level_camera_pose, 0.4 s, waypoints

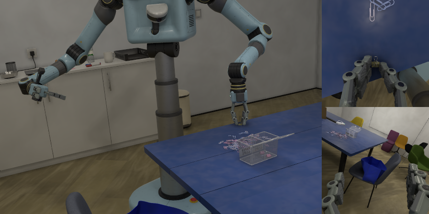R -505 353 1537, 72 10 -69, -61 -38 -69, 104. L 300 538 1511, 0 100 -8, -100 0 1, 16. Camera 548, -2 28 96, 100 9 0
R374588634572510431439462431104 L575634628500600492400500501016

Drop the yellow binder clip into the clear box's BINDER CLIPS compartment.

L575634627500600492400500501008
